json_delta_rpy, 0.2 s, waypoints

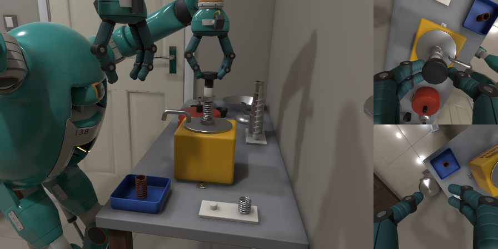R 416 -251 291, 0 -1 -100, 38 92 -1, 40, tips 0 -29 145, 12 28 147, -12 28 146. L 517 -21 268, 1 1 -100, -90 -44 -1, 34, tips 0 26 145, 12 -25 146, -12 -25 146. Camera 690 -731 368, -29 91 -31, 95 31 1

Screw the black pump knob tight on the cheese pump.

{"right": {"position": {"x": 0.6, "y": 0.3, "z": -0.1}, "rotation": {"roll": 0.1, "pitch": -0.3, "yaw": -0.2}, "grip": 0.32, "thumb": {"thumb_x": 0.0, "thumb_y": -0.9, "thumb_z": 0.4}, "index": {"index_x": 0.0, "index_y": 0.4, "index_z": 0.1}, "middle": {"middle_x": 0.0, "middle_y": 0.4, "middle_z": 0.1}}, "left": {"position": {"x": 1.3, "y": -0.3, "z": 0.5}, "rotation": {"roll": 0.3, "pitch": 0.3, "yaw": -51.3}, "grip": 0.15, "thumb": {"thumb_x": 0.0, "thumb_y": -24.3, "thumb_z": -9.0}, "index": {"index_x": 0.0, "index_y": 17.6, "index_z": -5.3}, "middle": {"middle_x": 0.0, "middle_y": 17.9, "middle_z": -5.4}}}
